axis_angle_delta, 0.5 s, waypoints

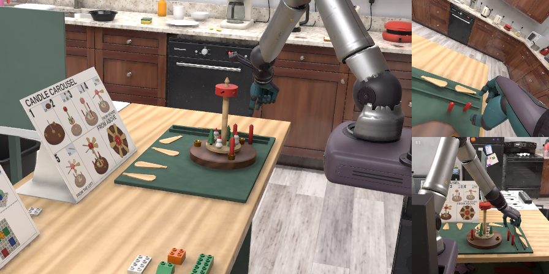R 456 -358 141, 19 -3 -98, -9 -100 1, 29, tips 15 16 124, 15 77 125, 7 43 74, -10 40 66, -22 39 59. Base. Camera -16 1450 689, 31 -89 -33, -94 -35 4

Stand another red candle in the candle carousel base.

position: 1.0 -1.7 -3.4; rotation: 0.13 0.23 0.96 5.4; thumb: 0.0 0.0 0.0; index: 0.0 0.1 0.0; middle: 0.0 0.0 0.0; ring: 0.0 0.0 -0.1; little: 0.0 0.0 -0.1
base: 0.0 0.0 0.0
